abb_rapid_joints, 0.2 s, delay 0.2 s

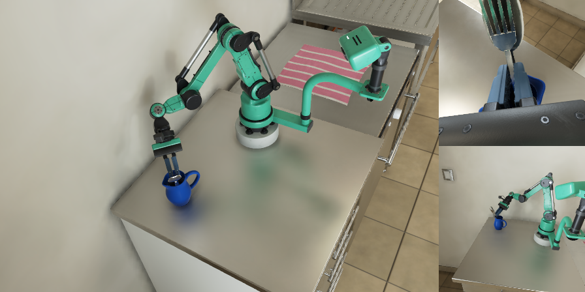R joints 31 19 134 48 81 98, 357 -59 1036, 51 55 -66, 73 -68 0, 6. Camera 856 490 1885, -55 -42 -72, -52 85 -10
MoveAbsJ [30.6,18.8,133.8,47.8,80.9,98.1], vmax, fine, tool0;
g_MoveTo 6.2;

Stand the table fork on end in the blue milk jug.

MoveAbsJ [30.8,18.4,133.4,47.8,81.1,98.0], vmax, fine, tool0;
g_MoveTo 30.6;
